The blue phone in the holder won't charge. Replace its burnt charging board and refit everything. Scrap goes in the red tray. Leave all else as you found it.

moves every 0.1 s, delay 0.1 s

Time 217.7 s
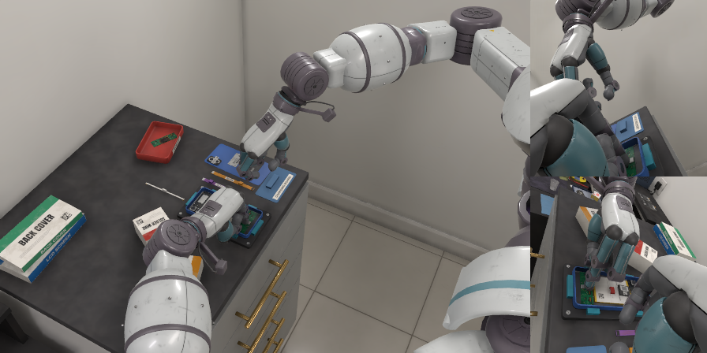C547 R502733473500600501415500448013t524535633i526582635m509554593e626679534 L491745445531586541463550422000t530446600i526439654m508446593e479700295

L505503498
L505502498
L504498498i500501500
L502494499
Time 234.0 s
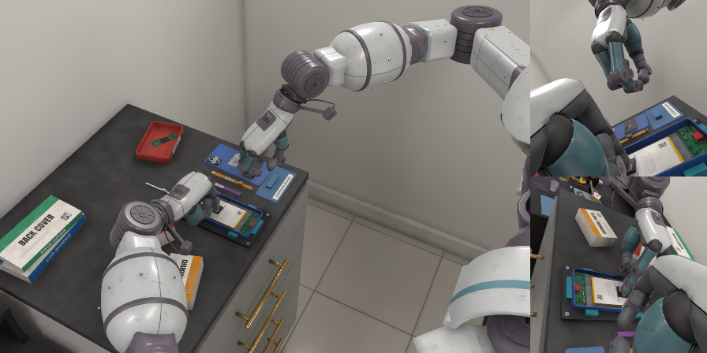C547 R502731473500600501415500447005t525540633i527576635m509554593e626679534 L473744455531586540463550422000t530445600i526440654m508446593e476701308

L505501491e500496490
L506501491
L506501492
L505501492i500502499
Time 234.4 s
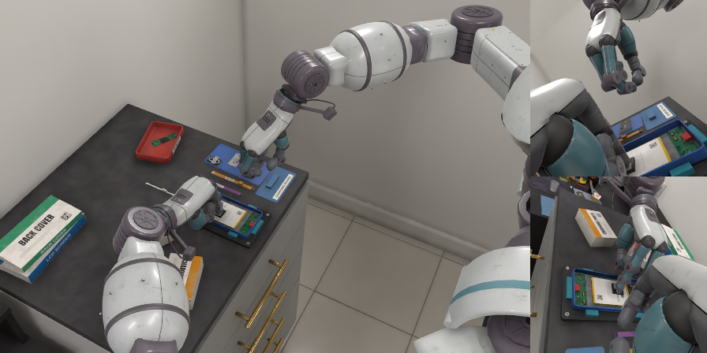C547 R502731473499600501415500447005t525540633i527576635m509554593e626679534 L476744452531586540463550422000t530445600i526440654m508446593e476700304

L505501492
L506501492i500501500
L506501492i500499500
L506501493
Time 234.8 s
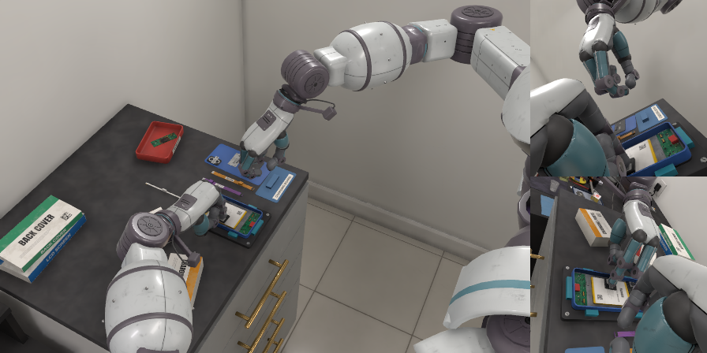C547 R502731473500600501415500447005t525540633i527576635m509554593e626679534 L478744448531586540464550422000t530445600i526441653m508446593e477700300

L505501495i500501500
L506501496i499497501
L506501497i500499500
L505501497i500502499
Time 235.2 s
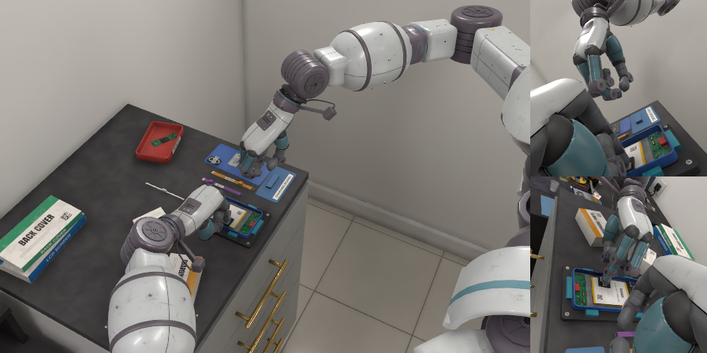C547 R502731473500600501415500447005t525540633i527576635m509554593e626679534 L481744445531586540463550422000t530445600i525438654m508446593e478701297

L505501497i501504499
L506501497i501505499
L507501497i500501500e499496496
L506501497i500504498e499496496
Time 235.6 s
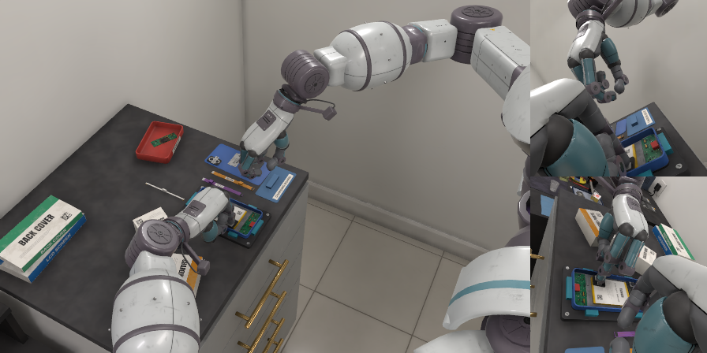C547 R502731473500600501415500447005t525540633i527576635m509554593e626679534 L483744444531586540464550422000t530445600i526440654m508446593e478700295

L506501497i500504498
L506502497i501504498
L506503497i500503499
L506503497i500502499
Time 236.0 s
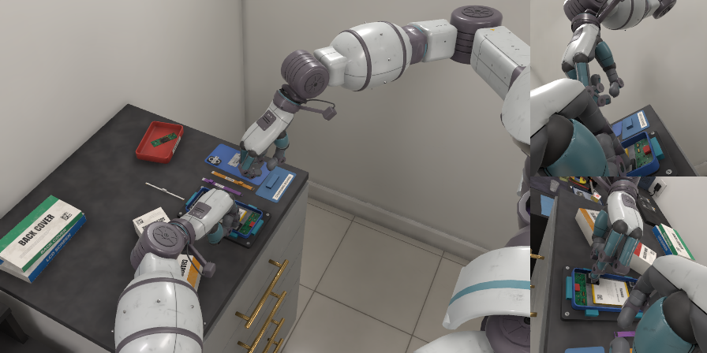C547 R502731473500600501415500447005t525540633i527576635m509554593e626679534 L486744443531586541464550422000t530445600i526442653m508446593e479700293

L506503497i500503499
L506504497i501505498
L507504497
L506503497i501506498
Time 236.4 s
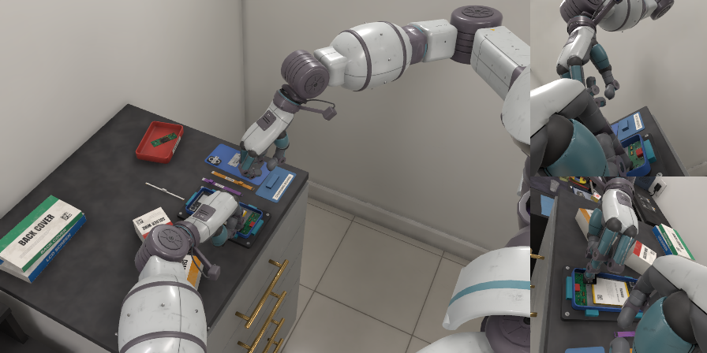C547 R502731473500600501415500447005t525540633i527576635m509554593e626679534 L488744441531586541463550422000t530445600i526443653m508446593e479700291

L504503499i501507497
Li501507497
Li501506497
hold
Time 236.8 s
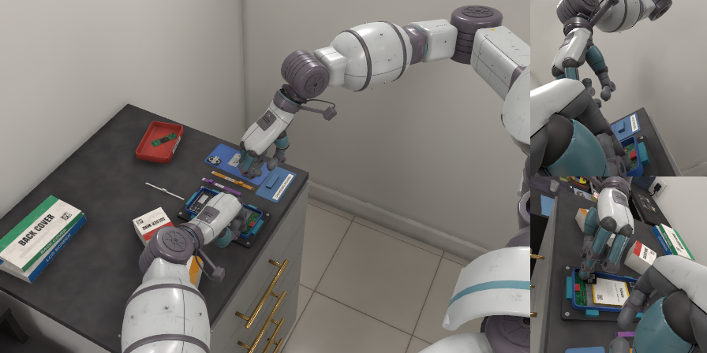C547 R502731473500600501415500447005t525540633i527576635m509554593e626679534 L490744441531586541463550422000t530445600i527445652m508446593e480700291

hold
L498500502i501506498
L496497504
L495495506i501505498
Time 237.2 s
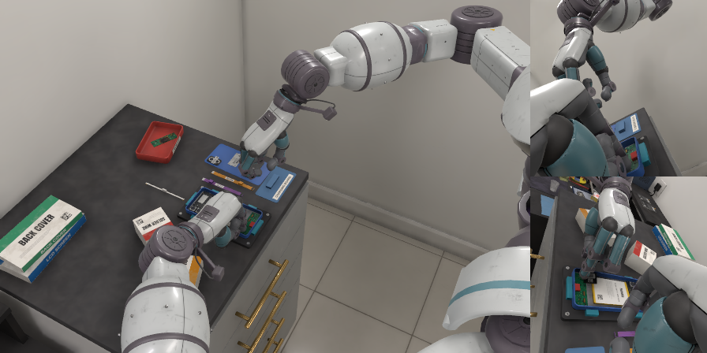C547 R502731473500600501415500447005t525540633i527576635m509554593e626679534 L489744441531586540463550422000t530446600i527446652m508446593e479700291

L496494507i500499500
L498498505i499496501
L499502501i499497501
L499505499i500498501
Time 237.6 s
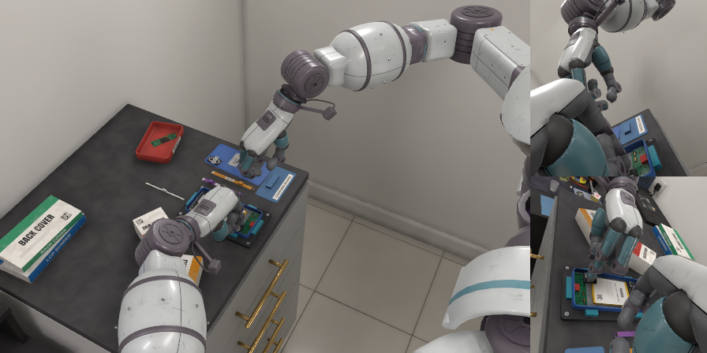C547 R502731473500600501415500447005t525540633i527576635m509554593e626679534 L488743444531586540463550422000t530445600i526442653m508446593e479700293

L499504500
L502503500i500499501
L504501499i499498501
L505501498e499496497
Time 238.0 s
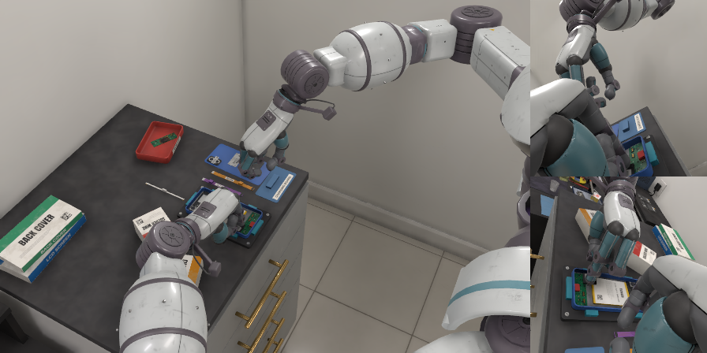C547 R502731473500600501415500447005t525540633i527576635m509554593e626679534 L489744443531586540463550422000t530445600i526440654m508446593e479700293

L505501498e499496498
L505500499i500501500
L505500499
hold
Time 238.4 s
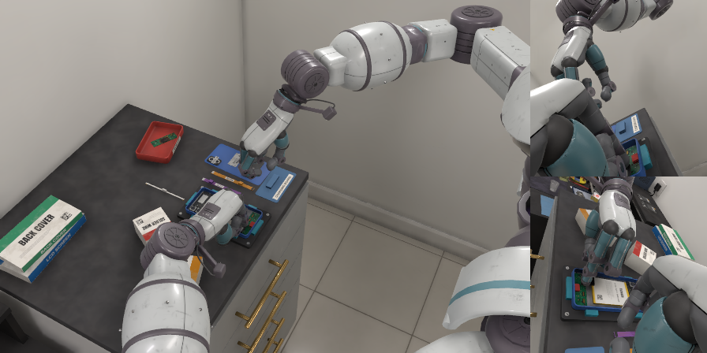C547 R502731473500600501415500447005t525540633i527576635m509554593e626679534 L491744443531586540463550422000t530445600i526440654m508446593e479699292

hold
hold
L497496502494501504500
L494491505488501506500
L489491506490501505500
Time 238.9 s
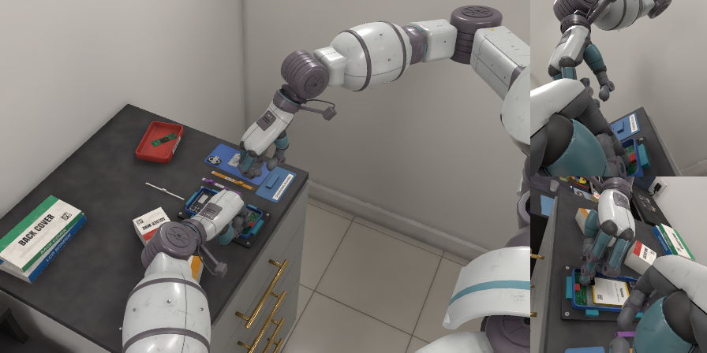C547 R502731473500600501415500447005t525540633i527576635m509554593e626679534 L490743443528589535461544419000t530445600i526440654m508446593e476693295

L486497505
L486500504
L487500504
L492502502e498498505
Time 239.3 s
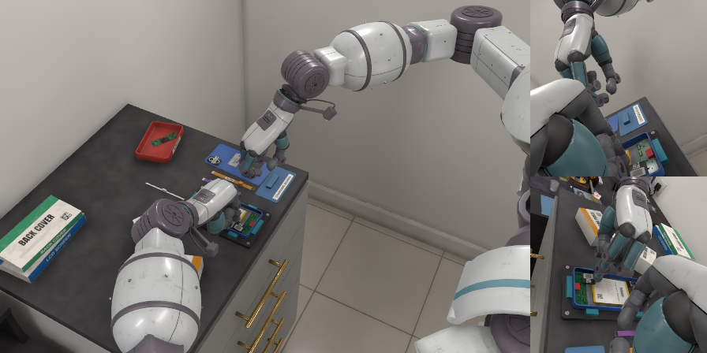C547 R502731473500600501415500447005t525540633i527576635m509554593e626679534 L484742445526592529459538417000t530445600i526440654m508446593e474691300

L496504501e499498502
L499506501
L501506500
L502504498
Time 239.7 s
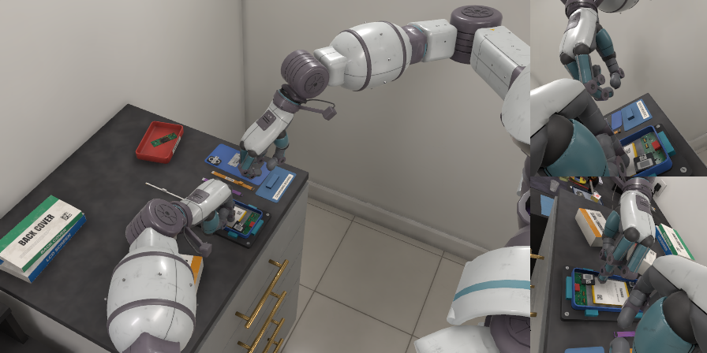C547 R502731473499600501415500447005t525540633i527576635m509554593e626679534 L482743445526592529459538417000t530445600i526440654m508446593e474691300

L504501497
L505501496
L506500496
L505500496
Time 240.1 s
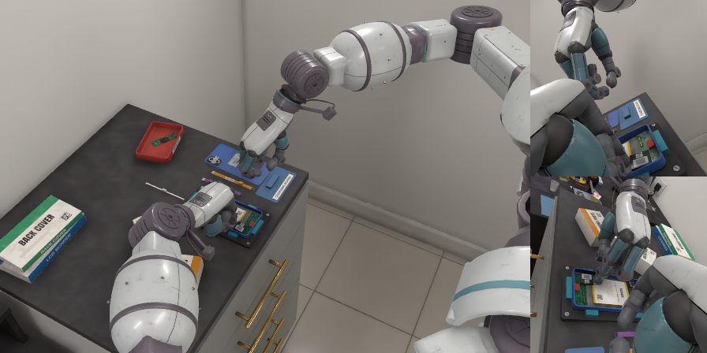C547 R502731473500600501415500447005t525540633i527576635m509554593e626679534 L484744444526592529459538417000t530445600i526440654m508446593e474692298

L504500497
L502497499
L501494501
L502490501
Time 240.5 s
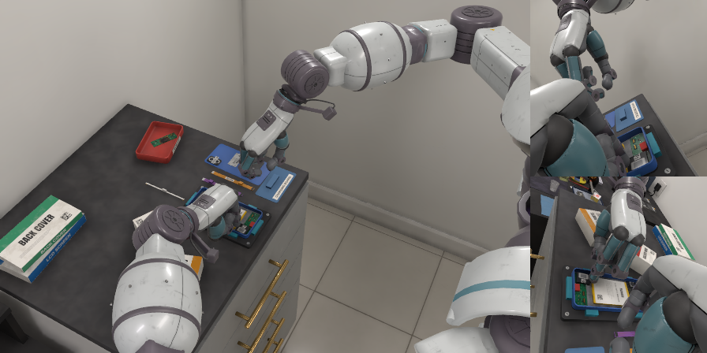C547 R502731473500600501415500447005t525540633i527576635m509554593e626679534 L486743443526592529459538417000t530445600i526440654m508446593e475691297

L505489501
L504492501
hold
hold
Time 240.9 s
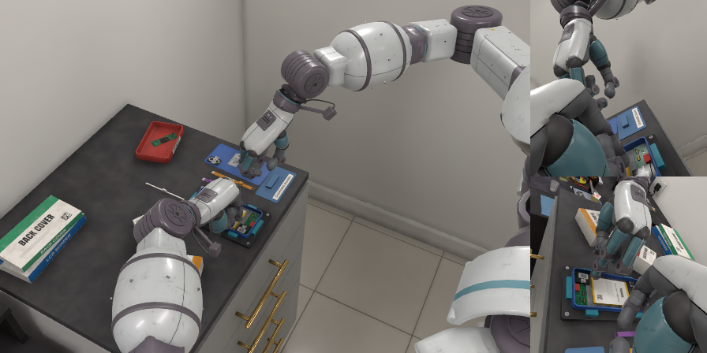C547 R502731473500600501415500447005t525540633i527576635m509554593e626679534 L487740444526592529459538417000t530445600i526440654m508446593e474690297

hold
L505506495506499497500
L508511490512499494500e516529478
L506515490510499495500e514525483
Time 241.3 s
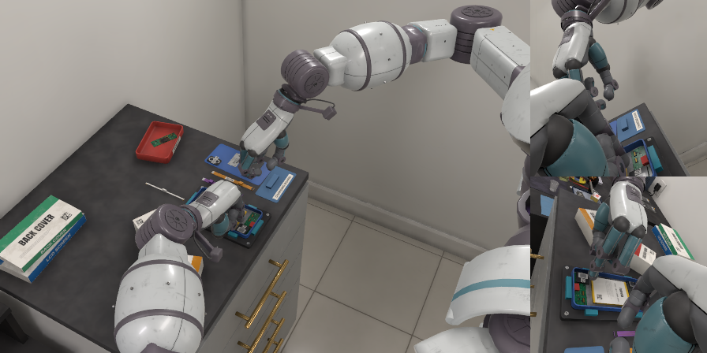C547 R502731473500600501415500447005t525540633i527576635m509554593e626679534 L489742443528589534461544419000t530445600i526440654m508446593e475692295

L501513496
L500514500
L500515501
L500519501
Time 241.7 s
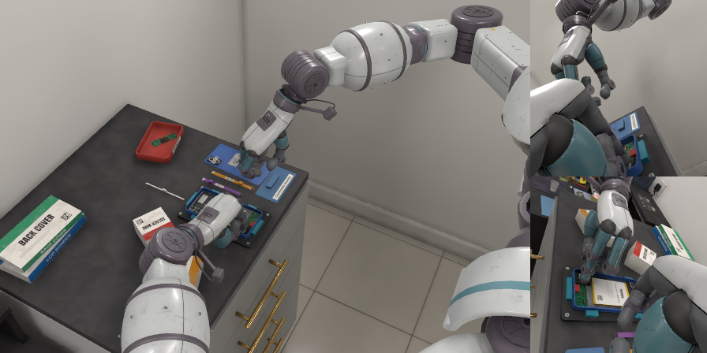C547 R502731473499600501415500447005t525540633i527576635m509554593e626678534 L489745441531586541463551422000t530445600i526439654m508446593e480700291

L501522501
L501517501
L501510502
L501502503i501504499
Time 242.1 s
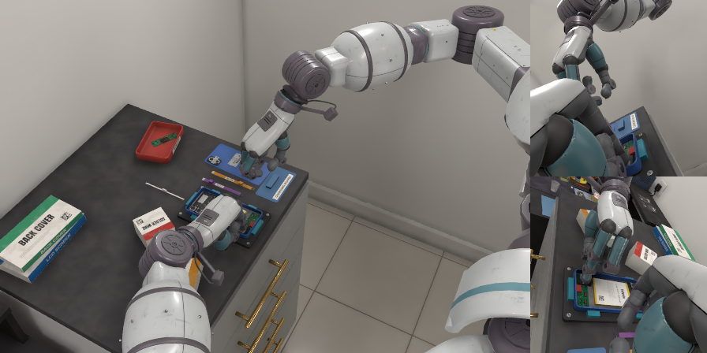C547 R502731472500600501415500447005t525540633i527576635m509554593e626679534 L489745440531586541463551422000t530445600i525438654m508446593e480701291

L501495503i501505499e496492501
L501489501
L501486500
L500491499i500499501
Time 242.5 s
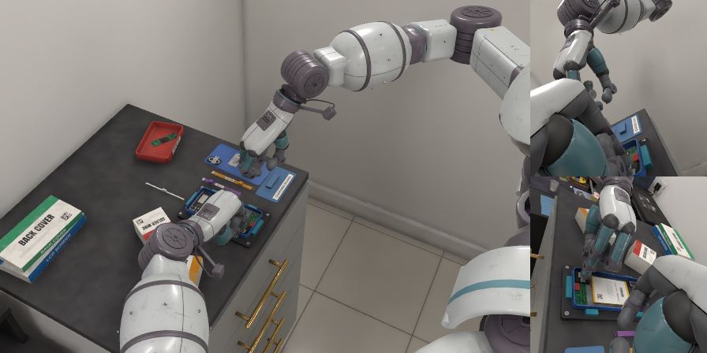C547 R502731473500600501415500447005t525540633i527576635m509554593e626679534 L490742441531586540463550422000t530445600i526442653m508446593e479698291

hold
Li499499500
hold
L500500501
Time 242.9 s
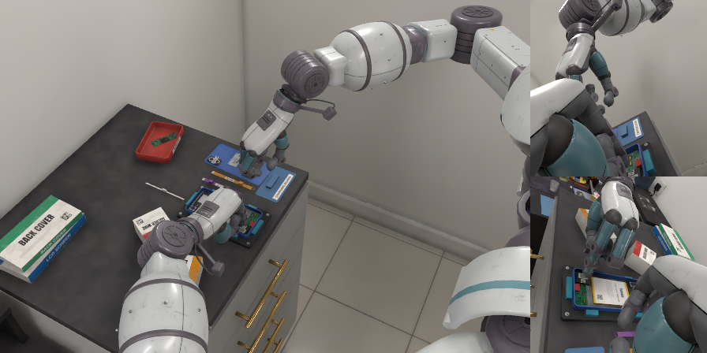C547 R502731473500600501415500447005t525540633i527576635m509554593e626679534 L489741441531586540463550422000t530446600i526440654m508446593e478697291

L501501506497500501500i500499500
L502502512495500502500
L502503515494501503500
L502505514494501503500
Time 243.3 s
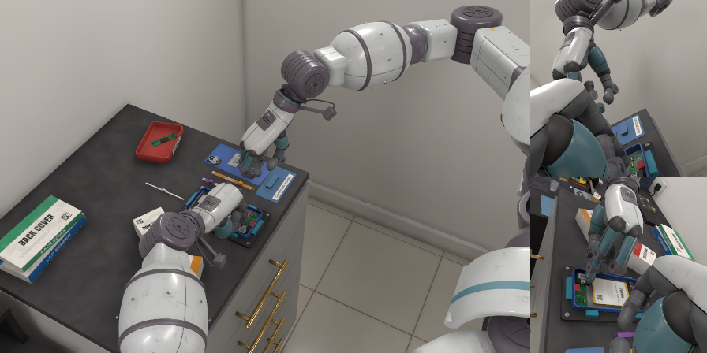C547 R502731473500600501415500447005t525540633i527576635m509554593e626679534 L490742445529589535461544419000t530446600i526440654m508446593e476695296

L501506508
L501508502499500501500e499498504
L499507498
L498502497
